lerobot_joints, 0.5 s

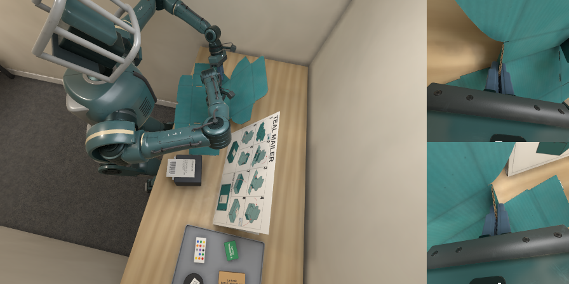R joints 99 7 -106 96 83 -96 117, 439 -37 841, 23 -38 -89, -51 -83 23, 2. L joints 100 58 -112 102 111 -49 -1, 491 196 839, 17 -49 -86, -60 -74 30, 2. Torso joints 289. Base. Camera 269 -506 1655, 12 39 -92, 98 -19 4
{"right_j1.pos": 98.9, "right_j2.pos": 6.6, "right_j3.pos": -106.2, "right_j4.pos": 96.2, "right_j5.pos": 82.9, "right_j6.pos": -96.5, "right_j7.pos": 117.1, "right_grip.pos": 2, "left_j1.pos": 100.1, "left_j2.pos": 58.0, "left_j3.pos": -111.7, "left_j4.pos": 102.5, "left_j5.pos": 110.8, "left_j6.pos": -49.3, "left_j7.pos": -0.6, "left_grip.pos": 2, "t1.pos": 288.9, "forward.pos": 0.0, "left.pos": 0.0, "turn_left.pos": 0.0}

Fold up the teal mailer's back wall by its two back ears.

{"right_j1.pos": 102.4, "right_j2.pos": 25.3, "right_j3.pos": -114.5, "right_j4.pos": 128.5, "right_j5.pos": 48.6, "right_j6.pos": -80.0, "right_j7.pos": 117.9, "right_grip.pos": 0, "left_j1.pos": 100.7, "left_j2.pos": 60.3, "left_j3.pos": -115.8, "left_j4.pos": 112.0, "left_j5.pos": 89.1, "left_j6.pos": -32.3, "left_j7.pos": 11.5, "left_grip.pos": 0, "t1.pos": 290.8, "forward.pos": -0.1, "left.pos": 0.1, "turn_left.pos": 0.0}
